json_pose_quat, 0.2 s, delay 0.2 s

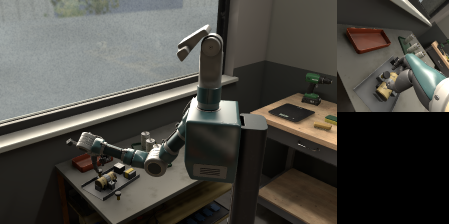R 567 -326 918, -3 -2 -100, -16 -99 3, 24, tips 15 20 124, 15 74 125, 6 44 74, -10 40 66, -21 40 59. Base. Camera 31 973 1800, 14 -91 -39, -99 -16 1
{"arm": {"position": [0.567, -0.326, 0.918], "rotation": [0.012, 0.997, -0.081, -0.012], "gripper": 0.024, "thumb": [0.015, 0.020, 0.124], "index": [0.015, 0.074, 0.125], "middle": [0.006, 0.044, 0.074], "ring": [-0.010, 0.040, 0.066], "little": [-0.021, 0.040, 0.059]}, "base": [0.000, 0.000, 0.000]}

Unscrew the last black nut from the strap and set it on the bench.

{"arm": {"position": [0.573, -0.331, 0.918], "rotation": [0.004, 0.994, -0.107, -0.002], "little": [-0.022, 0.040, 0.058]}}
